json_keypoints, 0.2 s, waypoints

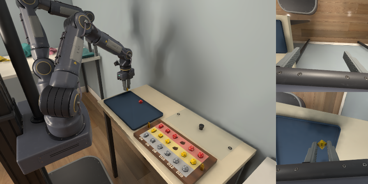R 471 59 854, 0 0 -100, 95 32 0, 24. L 371 330 1038, 0 0 -100, 0 100 0, 110. Base. Camera 32 -793 1363, 46 74 -49, 84 -53 -2
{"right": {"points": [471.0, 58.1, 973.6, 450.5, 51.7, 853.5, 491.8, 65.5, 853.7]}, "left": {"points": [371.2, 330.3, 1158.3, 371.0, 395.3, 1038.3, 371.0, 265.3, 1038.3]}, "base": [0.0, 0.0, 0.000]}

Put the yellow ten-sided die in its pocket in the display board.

{"right": {"points": [467.9, 25.4, 975.9, 459.0, 20.2, 855.9, 476.7, 29.4, 855.8]}, "left": {"points": [371.2, 330.2, 1158.3, 371.1, 395.3, 1038.3, 371.1, 265.3, 1038.2]}, "base": [0.0, 0.1, 0.000]}
